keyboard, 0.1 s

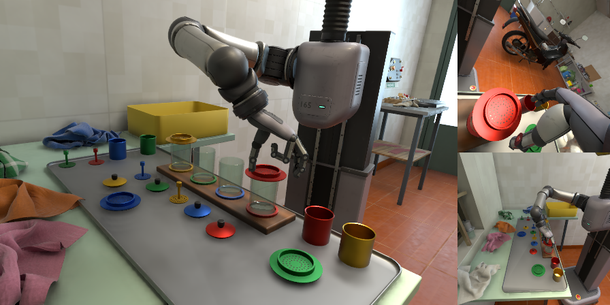R 96 196 539, 0 100 0, 99 0 -12, 69, tips 13 -1 105, 20 80 105, 6 80 105, -8 35 51. Base. Camera 327, 2 30 95, 100 -6 0

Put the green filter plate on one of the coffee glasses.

> d5 f12 s21 thumb -1 0 0 ring 0 0 1
